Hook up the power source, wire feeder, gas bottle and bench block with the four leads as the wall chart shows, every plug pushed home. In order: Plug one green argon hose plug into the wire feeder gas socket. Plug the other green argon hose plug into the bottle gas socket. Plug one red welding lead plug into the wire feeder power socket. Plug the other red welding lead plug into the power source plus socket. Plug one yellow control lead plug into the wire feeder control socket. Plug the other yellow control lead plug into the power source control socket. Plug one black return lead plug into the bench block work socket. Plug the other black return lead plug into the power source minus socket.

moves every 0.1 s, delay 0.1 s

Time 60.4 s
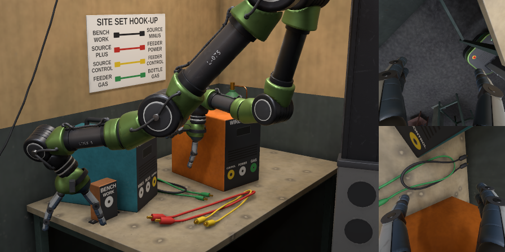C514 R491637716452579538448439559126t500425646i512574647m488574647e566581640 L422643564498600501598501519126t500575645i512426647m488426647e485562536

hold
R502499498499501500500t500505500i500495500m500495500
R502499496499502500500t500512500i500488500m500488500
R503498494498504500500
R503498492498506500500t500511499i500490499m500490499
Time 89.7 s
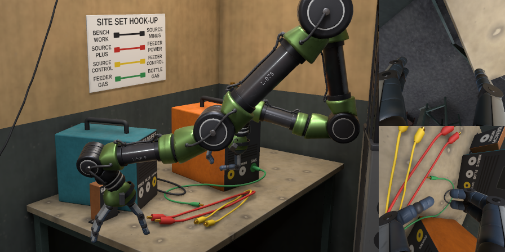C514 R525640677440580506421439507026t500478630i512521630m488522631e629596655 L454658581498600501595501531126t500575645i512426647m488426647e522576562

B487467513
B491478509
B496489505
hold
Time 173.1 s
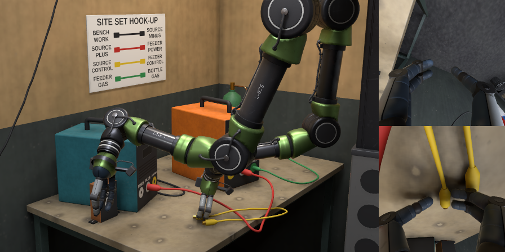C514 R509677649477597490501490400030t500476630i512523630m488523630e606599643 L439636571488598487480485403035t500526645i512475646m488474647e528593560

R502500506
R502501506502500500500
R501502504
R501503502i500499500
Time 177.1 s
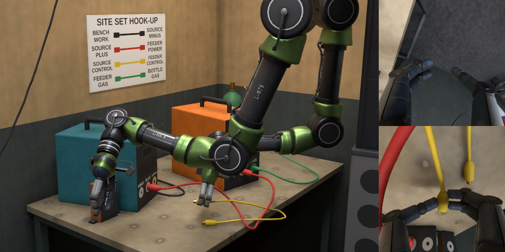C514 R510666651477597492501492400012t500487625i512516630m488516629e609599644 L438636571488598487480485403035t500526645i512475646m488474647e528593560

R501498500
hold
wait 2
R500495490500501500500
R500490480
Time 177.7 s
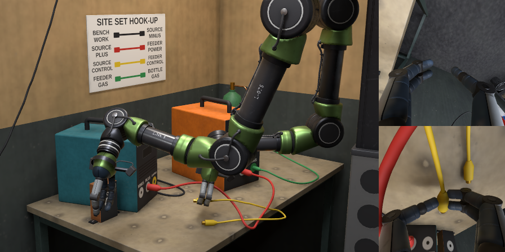C514 R510666650477597492501492400012t500487625i512516630m488516629e609599644 L438636571488598487480485403035t500526645i512475646m488474647e528593560

R502482472500502499500
R505477472501504498500
R509475485501506497500
R512476502501508497500
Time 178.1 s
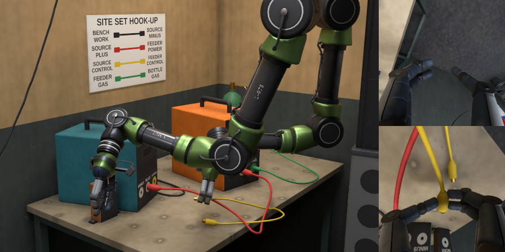C514 R511659642478597494497493400012t500487625i512516630m488516629e608599643 L438636571488598487480485403035t500526645i512475646m488474647e528593560

R515478520502510496500
R517480531502511496500
R519480537503512496500
R520480538505512497500
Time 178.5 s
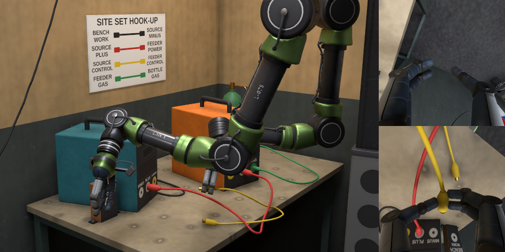C514 R516652651482598498484495401012t500487625i512516630m488516629e610599644 L438636571488598487480485403035t500526645i512475646m488474647e528593560

R521480536506512497500
R521481534507512498500
R521483533507512498500
R521485532507512498500
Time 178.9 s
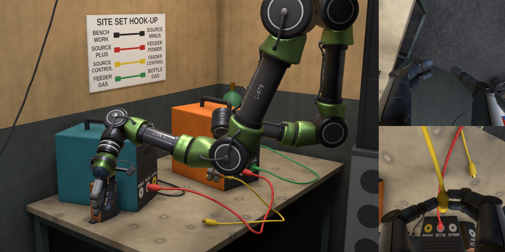C514 R523646663484599507471502404012t500487625i512516630m488516629e613599644 L438636571488598488480485403035t500526645i512475646m488474647e528593560

R522489532507511497500
R523494532506511497500
R524499532506511497500
R526505532505511496500
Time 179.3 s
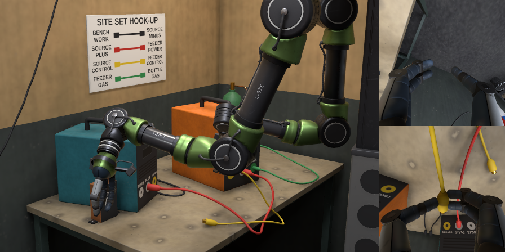C514 R530644674489598516459510409012t500487625i512516630m488516629e615599643 L438636571488598487480485403035t500526645i512475646m488474647e528593560

R528510533505511496500
R529515533505511496500
R529519533505511496500
R530522532505511497500
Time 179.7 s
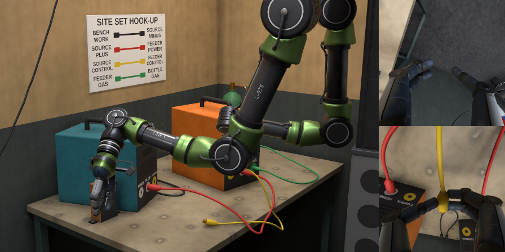C514 R540648685496598522448516416012t500487625i512516630m488516629e618599642 L438636571488598487480485403035t500526645i512475646m488474647e528593560

R531524531505511497500
R531525530505511498500
R528525529505510499500
R524524527505509499500
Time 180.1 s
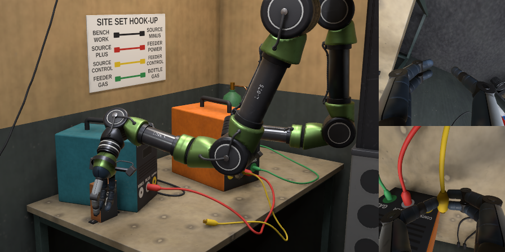C514 R550656695501596527439522424012t500487625i512516630m488516629e620598640 L438636571488598487480485403035t500526645i512475646m488474647e528593560

R517522525505507500500
R509519523504505500500
R501514520503504500500
R496510516
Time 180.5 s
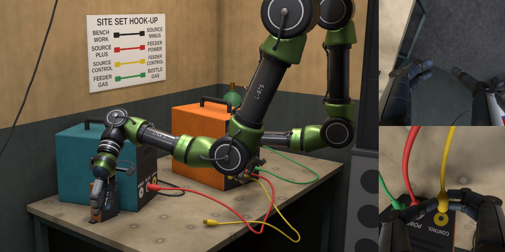C514 R554663704504595531434525430012t500487625i512516630m488516629e618599640 L439636571488598487480485403035t500526645i512475646m488474647e528593560

R496505510
hold
hold
hold
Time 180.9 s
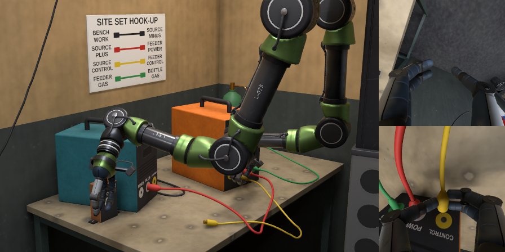C514 R552665706504595532433526430012t500487625i512516630m488516629e616599641 L438636571488598487480485403035t500526645i512475646m488474647e528593560

hold
R496500504500499500500
R491500509499499500500
R487500513499499499500
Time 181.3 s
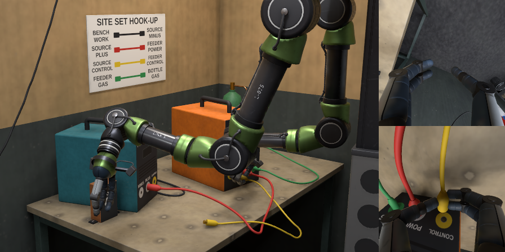C514 R551665707504595531434526430012t500487625i512516630m488516629e614599642 L439636571488598487480485403035t500526645i512475646m488474647e528593560

R486499513499499499500
R488499511
R492499509
R494499508
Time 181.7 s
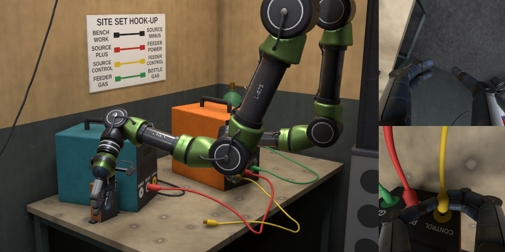C514 R547665711505595531434526429012t500487625i512516630m488516629e609599644 L438636571488598487480485403035t500526645i512475646m488474647e528593560

R495499507
R496499505
R497499503
hold
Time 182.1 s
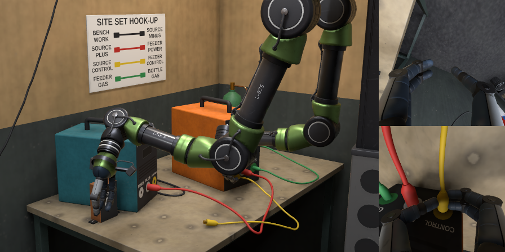C514 R546665713505595531434526429012t500487625i512516630m488516629e607599645 L439636571488598488480485403035t500526645i512475646m488474647e528593560

hold
hold
hold
R497499503
R495499505
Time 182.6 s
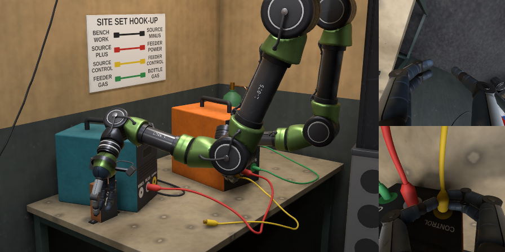C514 R546665713505595531434526429012t500487625i512516630m488516629e607599645 L439636571488598487480485403035t500526645i512475646m488474647e528593560

R493499507
R491499509
R490499511
R490499511
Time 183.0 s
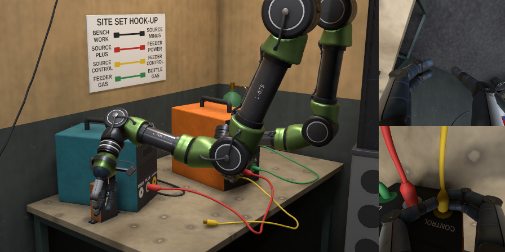C514 R545665714505595531434526429012t500487625i512516630m488516629e605599646 L439636570488598488480485403035t500526645i512475646m488474647e527593560

R491498510
R492498509
R495498505
R499499501
